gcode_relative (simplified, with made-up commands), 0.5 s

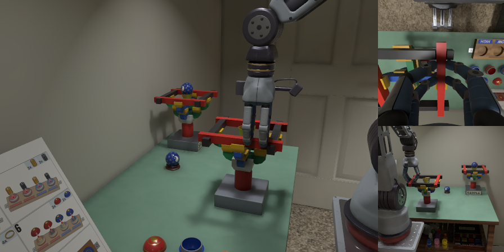R 596 -21 1001, 1 1 -100, -4 100 1, 12, tips 19 -13 146, 18 15 146, -18 14 146, -18 -14 146. Base. Camera 494 672 1263, 35 -88 -32, -93 -36 -2

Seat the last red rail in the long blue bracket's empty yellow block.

G91 G1 X0.1 Y-0.4 Z-1.5 A-0.4 B-0.1 C0.0 S0.0
